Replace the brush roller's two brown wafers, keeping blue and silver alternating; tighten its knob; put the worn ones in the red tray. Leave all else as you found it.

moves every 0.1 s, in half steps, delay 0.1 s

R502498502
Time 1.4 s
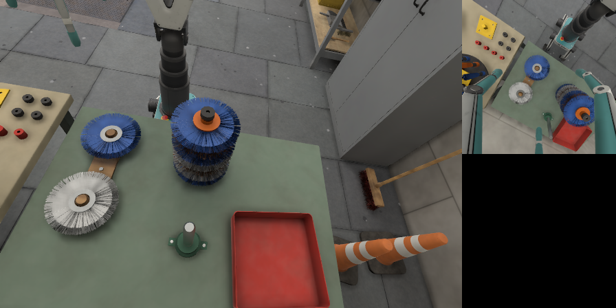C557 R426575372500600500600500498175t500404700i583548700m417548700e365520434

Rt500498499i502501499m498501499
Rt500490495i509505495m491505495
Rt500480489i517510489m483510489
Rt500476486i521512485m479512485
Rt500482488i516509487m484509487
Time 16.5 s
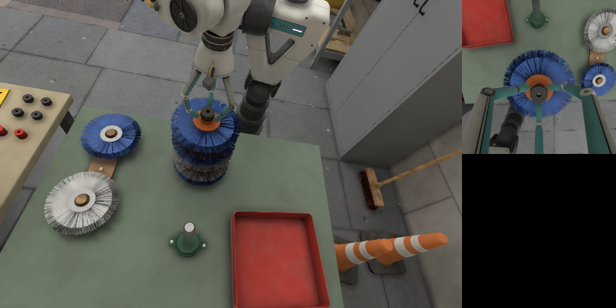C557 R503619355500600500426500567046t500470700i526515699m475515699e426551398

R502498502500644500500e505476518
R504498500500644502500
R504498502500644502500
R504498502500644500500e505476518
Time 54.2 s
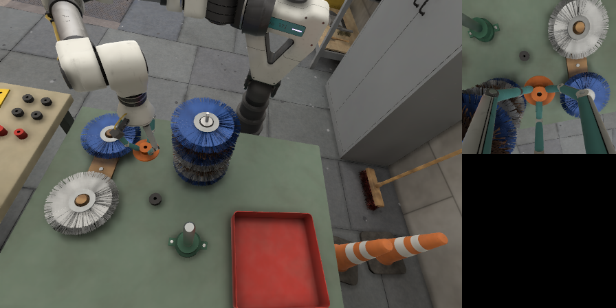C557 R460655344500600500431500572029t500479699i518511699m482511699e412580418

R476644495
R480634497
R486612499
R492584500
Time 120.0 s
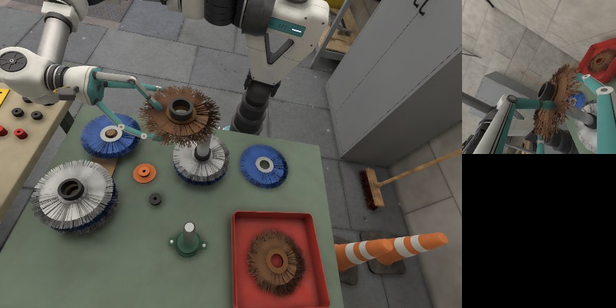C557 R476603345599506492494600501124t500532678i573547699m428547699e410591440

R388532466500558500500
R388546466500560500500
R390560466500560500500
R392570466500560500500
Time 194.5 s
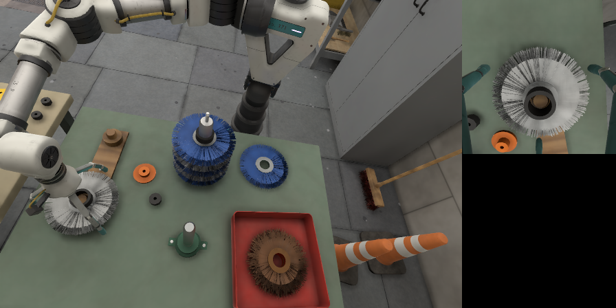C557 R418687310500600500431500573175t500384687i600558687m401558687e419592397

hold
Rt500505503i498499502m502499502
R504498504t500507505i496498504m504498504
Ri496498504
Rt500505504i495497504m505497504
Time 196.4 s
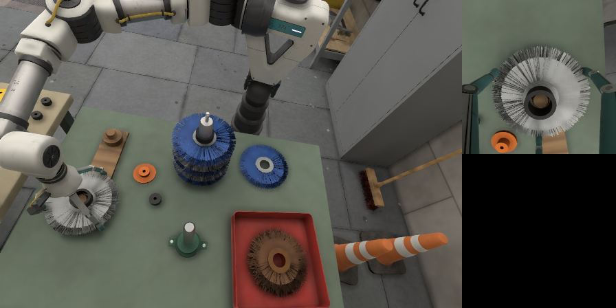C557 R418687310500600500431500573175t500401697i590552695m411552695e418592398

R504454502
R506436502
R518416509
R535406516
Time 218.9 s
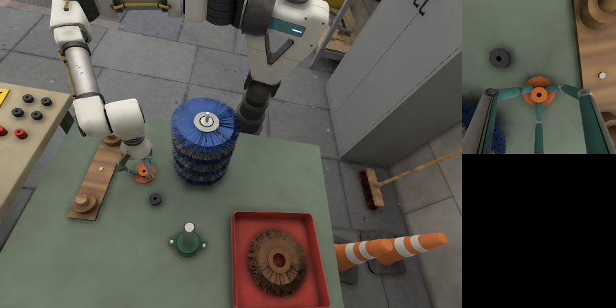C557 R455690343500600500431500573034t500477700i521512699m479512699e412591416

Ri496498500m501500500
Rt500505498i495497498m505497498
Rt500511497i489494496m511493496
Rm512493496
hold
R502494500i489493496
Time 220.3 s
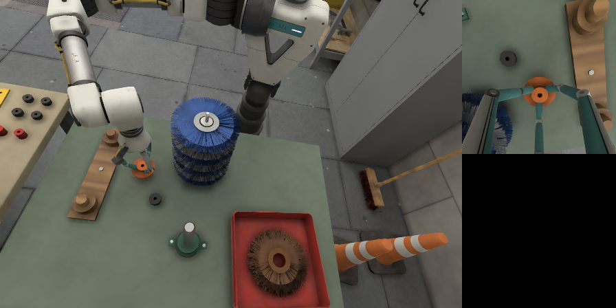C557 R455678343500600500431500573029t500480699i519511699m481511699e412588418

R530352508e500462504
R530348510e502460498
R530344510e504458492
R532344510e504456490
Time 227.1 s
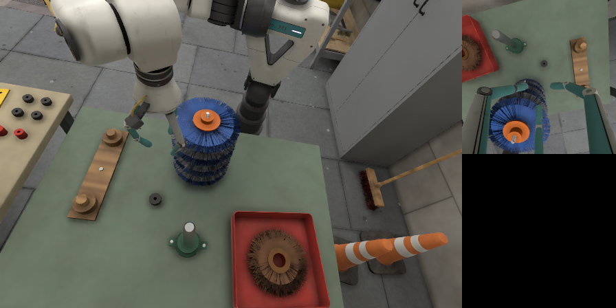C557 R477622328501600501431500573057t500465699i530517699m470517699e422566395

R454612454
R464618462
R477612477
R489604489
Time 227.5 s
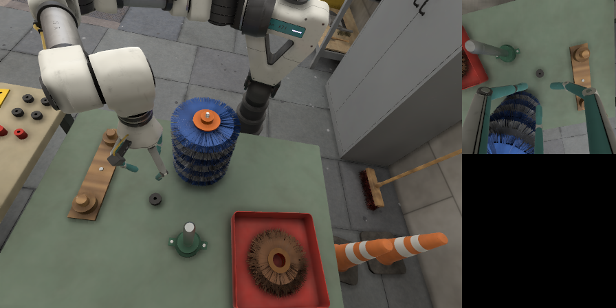C557 R469641320500600501431500573057t500465699i530517699m470517699e421573394

R496596498e496532502
R500590500
R502586500
R504586500
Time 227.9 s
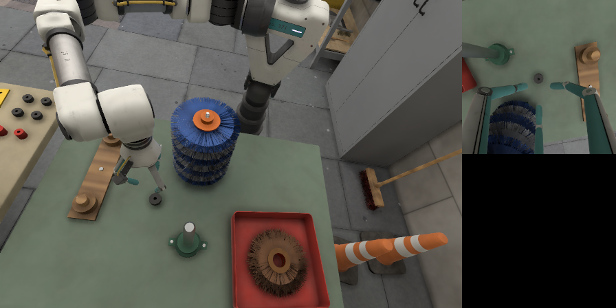C557 R468657319500600500431500573057t500465699i530517699m470517699e420579394

R504588502
R502588502
R502586502
R502584502
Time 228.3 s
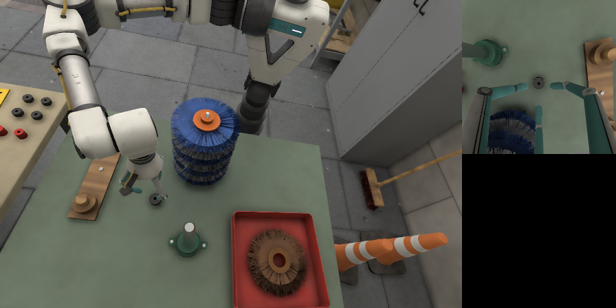C557 R468672319500600500431500573057t500465699i530517699m470517699e421585393

R504576502
R502562502
R502538502
hold
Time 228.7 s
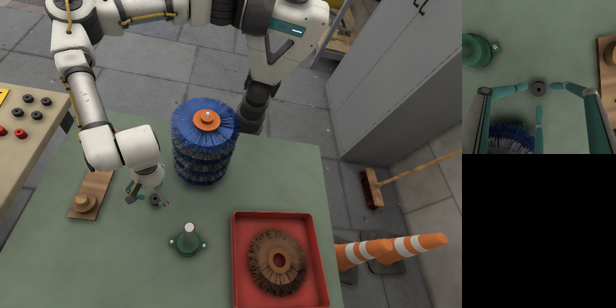C557 R468684319500600500431500573057t500465699i530517699m470517699e421590392

hold
hold
hold
R502512500t500504500i496498500m504498500
R504526498e504506492
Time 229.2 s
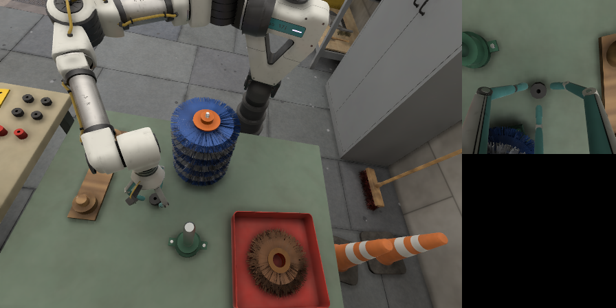C557 R468686319500600500431500573056t500465699i530517699m470517699e421591392

R504532498t500504500i496498500m504498500
R504524498t500504500i496498500m504498500
R502514500t500504500i496498500m504498500
Rt500504500i496498500m504498500
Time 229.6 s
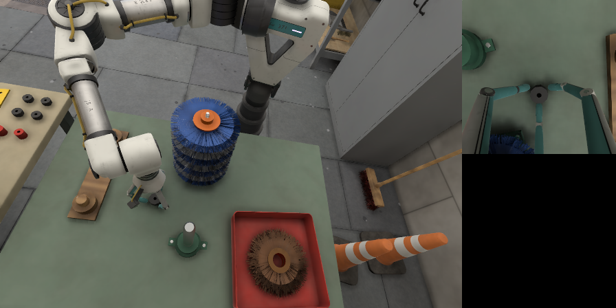C557 R468691319500600500431500573045t500471699i525514699m475515699e422592391

R502500502t500504500i496498500m504498500
Rt500504500i496498500m504497500
Rt500504500i496498500m504497500
Rt500501500i499499500m501499500
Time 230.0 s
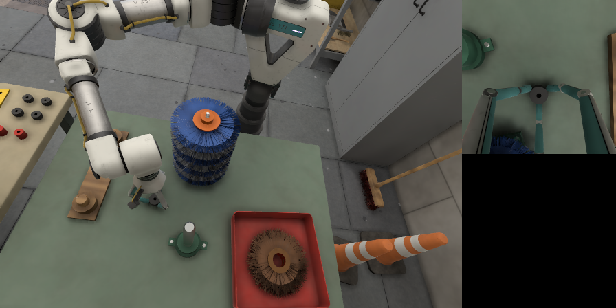C557 R468691319500600500431500573036t500476699i521512700m479512700e422593390

Rt500504499i494496498m506497498
Rt500508497i489493496m511494496
R502494500t500511496i486492495m514492495
R502490500
R502482500t500510498i487492496
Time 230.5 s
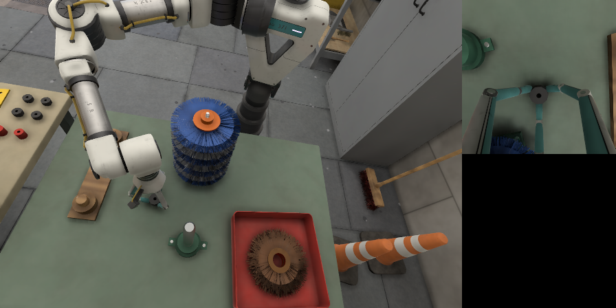C557 R468691319500600500431500573033t500477698i519512699m481512699e422593391

R502474502
R502460502500494500500
R504442502500486500500
R504426502500478500500
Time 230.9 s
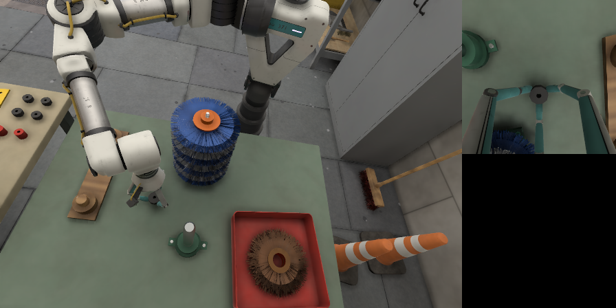C557 R468687319500600500430500572033t500477699i519512699m481512699e422591391

R504414502500474500500
R502408502500470500500
R502406500500470502500
R502406502500470502500
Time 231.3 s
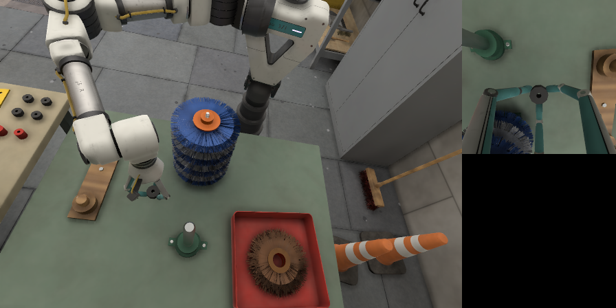C557 R468673319500600500420500560033t500477699i519512699m481512699e421587393

R504406502500470500500e500464504
R502406502500470500500
R502406502502470500500
R504406502502466500500
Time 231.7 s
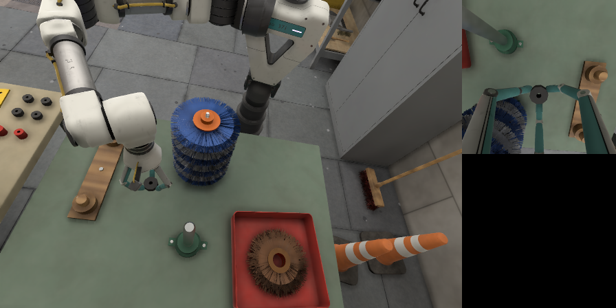C557 R468658319500600499411500545033t500477699i519512699m481512699e420581394

R506402504500462500500
R512402509500452500500i488491496m512492496
R519406519500438500500
R525414525500426500500
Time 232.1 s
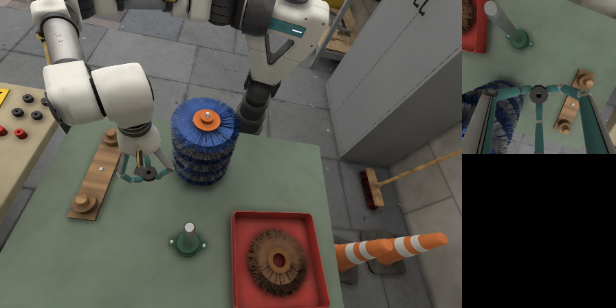C557 R469642319500600500403500523033t500477699i520512699m481512699e421576394

R530424532500418502500e500474508
R532430534500416502500e502474506
R534432536502414502500e502474504
R536436536502414500500
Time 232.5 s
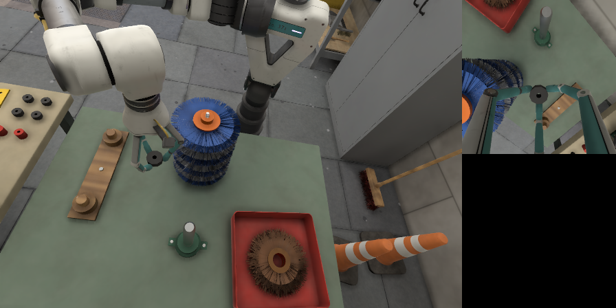C557 R473630324500600499403499477033t500477699i520512699m481512699e421571395

R538440538502414500500
R540448542500416500500
R544456546500416500500
R548462550500416500500
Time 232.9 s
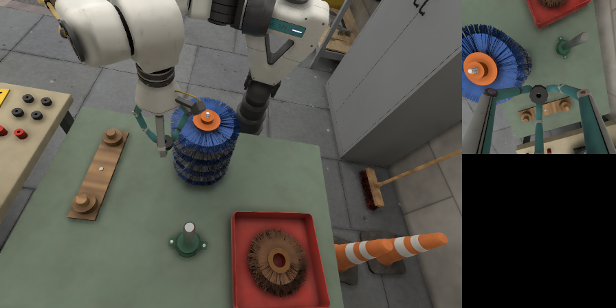C557 R479621330500600499425499434033t500477699i520512699m481512699e422568395

R551466553502414500500e500492502
R551468553502414500500e500490502
R553468555502414500500
R553468555502414500500
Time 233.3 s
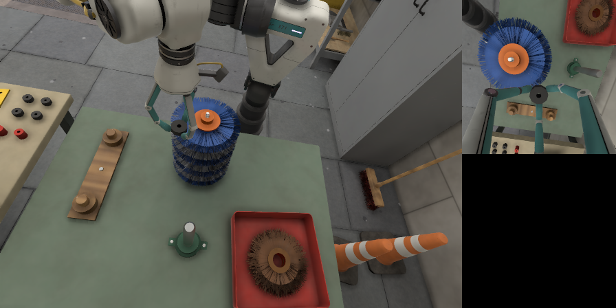C557 R487615339500600499465499406033t500477699i520512699m481512699e422566395

R553470555502414500500
R553472553500416500500
R551474553500418500500e504494492
R549482553500420500500e506496490
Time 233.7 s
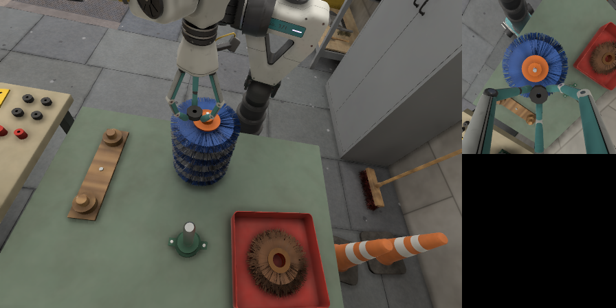C557 R496611347500600499514500401033t500477699i520512699m481512699e424565392

R544498548502424500500e504500492
R536516538502436500500
R523530523502456500500
R513530513500476500500
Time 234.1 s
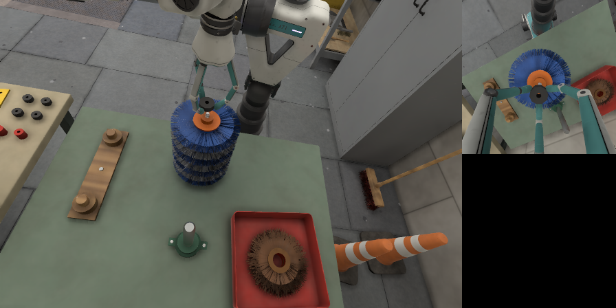C557 R502611355500600500552500415033t500477699i520512699m481512699e426564390

hold
R504508502500496500500
hold
Rt500510497i488491496m511491496
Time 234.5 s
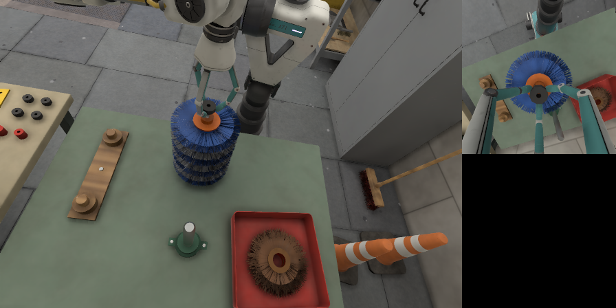C557 R503615356500600500559500419033t500477699i520512699m481512699e425566389

hold
hold
R504502502
R504506500
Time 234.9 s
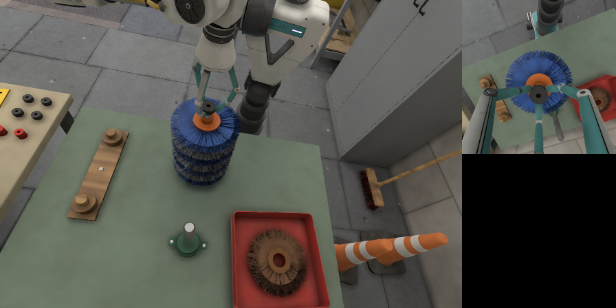C557 R503615355500600500559500419033t500477699i519511699m480511699e425566389

R504510500
R504510500
R504510500
R504510502
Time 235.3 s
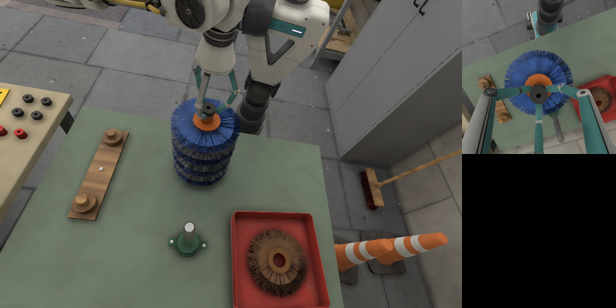C557 R503617355500600500559500419033t500477699i519511699m480511699e425567389

R502510502
R502510502
hold
hold
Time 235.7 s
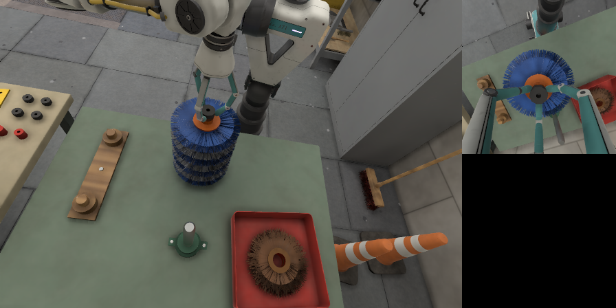C557 R503619355500600500559500419033t500477699i519512699m480511699e425568389

hold
R504500502500548500500
R504500502500594500500
R504500502500632500500e491482520
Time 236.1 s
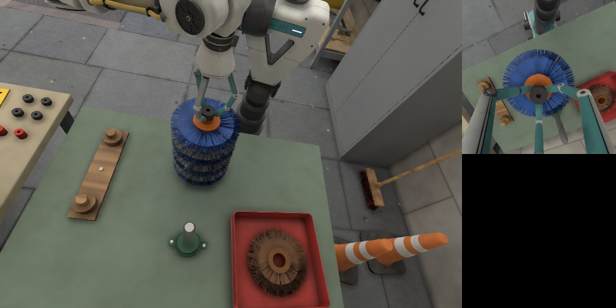C557 R503619355500600500548500413033t500477699i519511699m480511699e425568389

R504502502500644500500
R504502504500648500500
R504502502500650500500e493478522
R504500502500650500500i489490496m513491496
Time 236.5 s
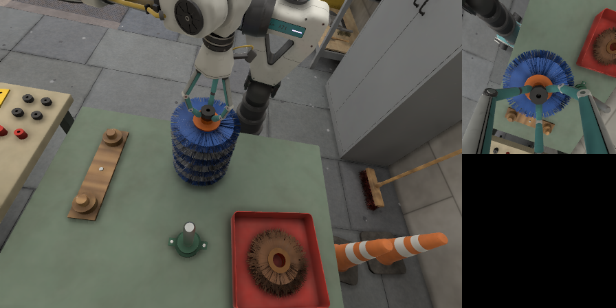C557 R503619355500600500471500404033t500477698i519512699m480512699e425565391

R504500502500650500500
R504500502498650500500
R504502502498650500500e495480522
R504500502498650500500
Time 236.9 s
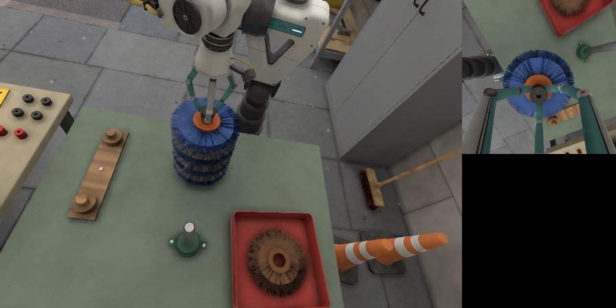C557 R503619355500600500409500458033t500477698i520511699m480512699e425561393

R506500502500650500500
R504502500500650498500e497482520
R506502500500650500500
R504500500500650500500
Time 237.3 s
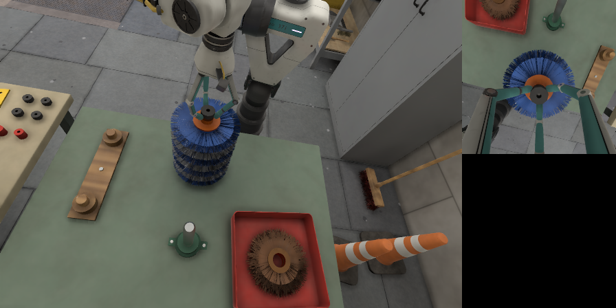C557 R503619355500600500409500540033t500477698i520511699m481512699e425557395

R504500500500650500500i487491496m511490496e499478520
R504500500500652500500
R504502500498652500500
R504502500498650500500e501478520
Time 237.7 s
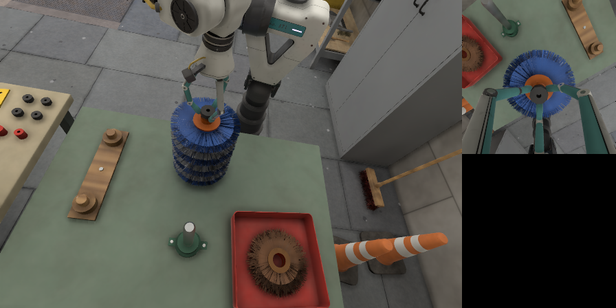C557 R503619356500600500470500595033t500477698i520511699m481512699e426552397

R504500500500650500500
R504500500500650500500i487492496m510489497
R502500500500650500500e503476520
R502500500500650500500
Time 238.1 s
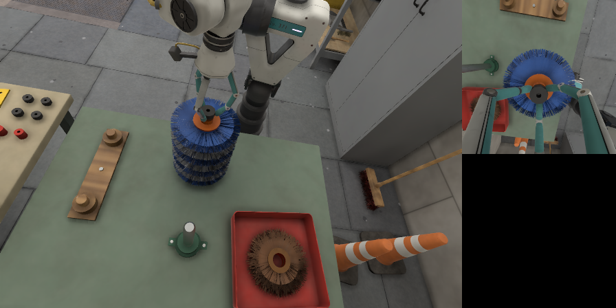C557 R503619355500600500552500585033t500477698i520511699m481512699e427548399

R502502500500650500500
R502502500500650500500e505476520
R502500500500640500500
R502500502500602500500
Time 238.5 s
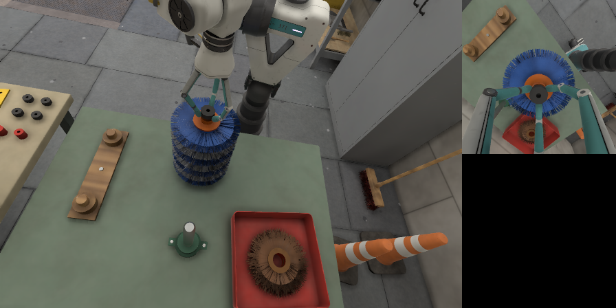C557 R503619355500600500599500517033t500476698i520511699m481511699e428543401

hold
R502500502500522500500
hold
hold
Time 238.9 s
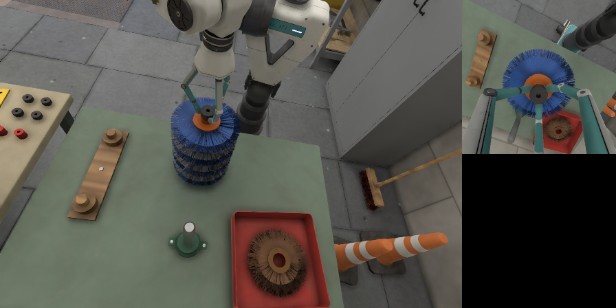C557 R503619355500600500599500483033t500476699i520511699m481511699e429541403

hold
R502502502t500505499i494496498m505495498
Rt500499500i500500501m500500501
Ri501500500m499500500
R502500502500492500500t500499500i501501500m499501500
R502496504500454500500t500498500i502501499m498501499
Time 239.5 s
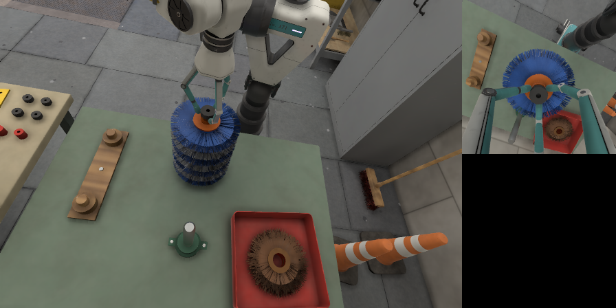C557 R503619355500600500599500483036t500475699i521512699m479512700e429541403

R500492504500408500500t500497500i502501500m498501500e488522499
R500492504500374502500i503501500m498501500e486526495
R502494502500360502500t500499500i503501500m497502500e488526491
R504496502500356502500t500499500i502502500
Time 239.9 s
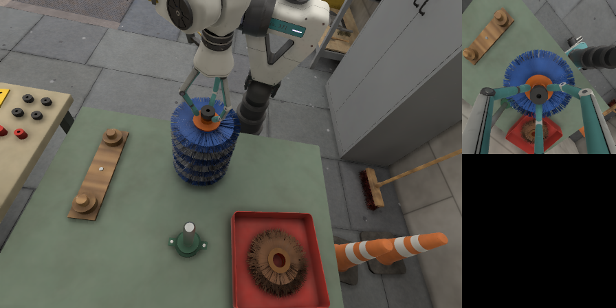C557 R503619356500600500595500533041t500472699i524513699m477513699e428543402

R504498500500354500500m498501500
R502498500500354500500i501501500e489536489
R502498500500354500500t500499501
R502498502500354500500e490526496
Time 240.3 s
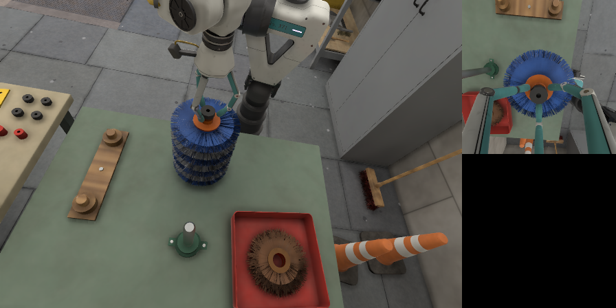C557 R503619355500600500540500592045t500471699i525515699m475514699e426548399

R504498502500354500500
R504498502500354500500
R504498502500354500500e490532492
R502498500500354500500
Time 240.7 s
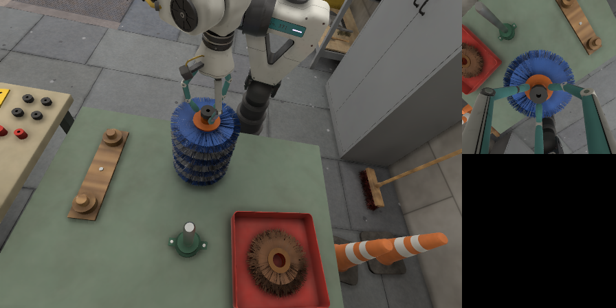C557 R503619356500600500458500591046t500470700i526515699m475514699e426552397

R502498502500354500500e492526496
R502498502500354500500
R504498502500354500500
R504498502500354500500e492526496
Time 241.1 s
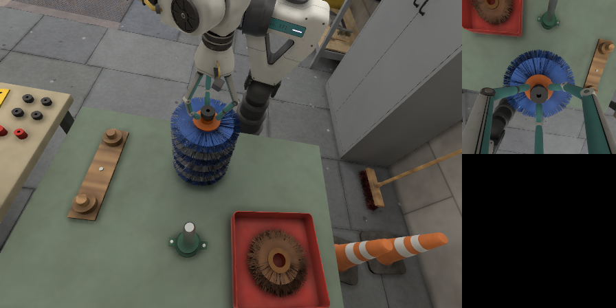C557 R503619356500600500405500530046t500470700i526515699m475514699e425556395

R504498500500354500500
R502498502500354500500
R502498502500354500500e494530494
R502498502500354500500
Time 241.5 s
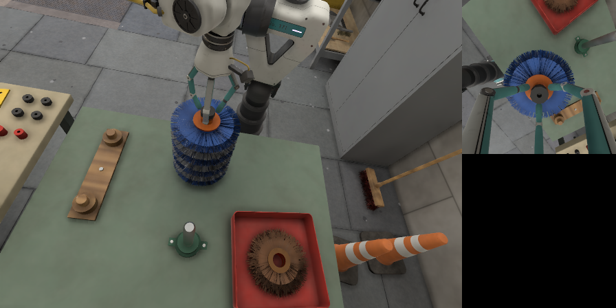C557 R503619356500600500414500450046t500470700i526515699m475514699e425560393

R502498502500352500500e494524498
R504498502500352500500
R504498500500354500500
R504498500500354500500e498524494
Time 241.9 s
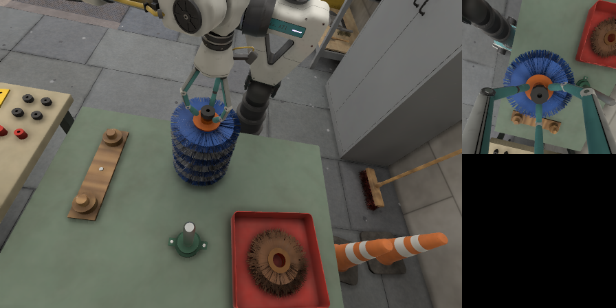C557 R503619356500600500480500402046t500470700i526515699m475514699e425564391

R502498500500362500500
R502498502500400500500
hold
hold
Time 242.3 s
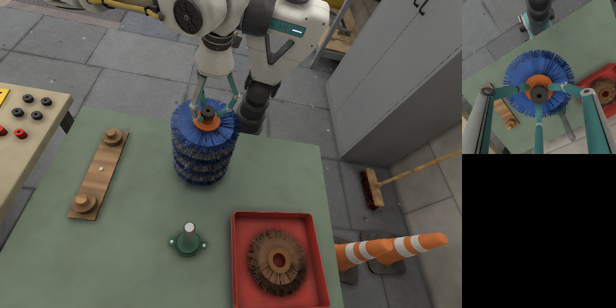C557 R503619355500600500548500412046t500470700i526515699m475514699e425568390

R504498502500494500500
hold
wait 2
Rt500505500i497498501m504498501
R504496502
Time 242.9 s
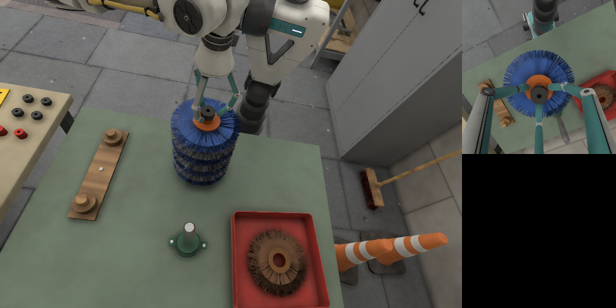C557 R503619356500600500553500415046t500470700i526515699m475514699e425568389

Rt500506500i496498500m504498500
R502498502t500505500i495497500m501499500
R502500502t500505500i495497500m501499499
R502500502498508502500t500501500i496498500
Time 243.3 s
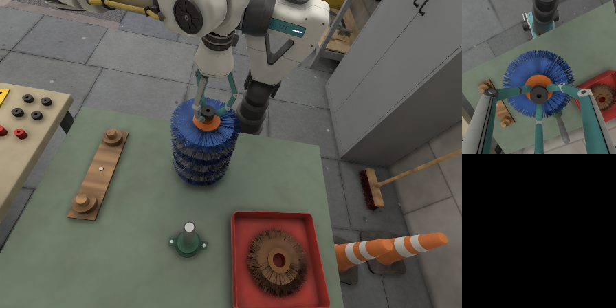C557 R503618356500600500553500415037t500477700i522512700m477513700e425568389

R504500500500548502500t500505499i494497498m508495498
R504498500500594500500t500509497i488493496m514492496e497486514
R502498500500628500500t500511496i487493495m514492496
R502498502498644500500e495478522
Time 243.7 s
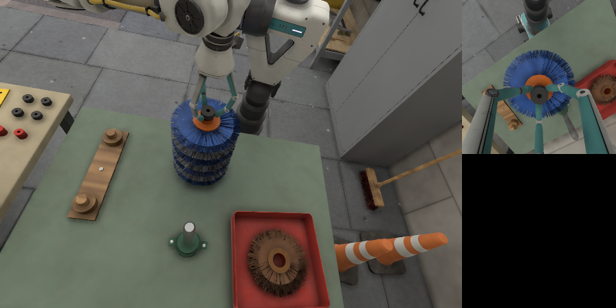C557 R503619356500600500533500405034t500478700i521511700m479512700e425567389

R504498502500648500500i486495496m511493497
R504498500500650500500e495478520
R502496500500652500500
R502496500500652500500i485494495m512492496
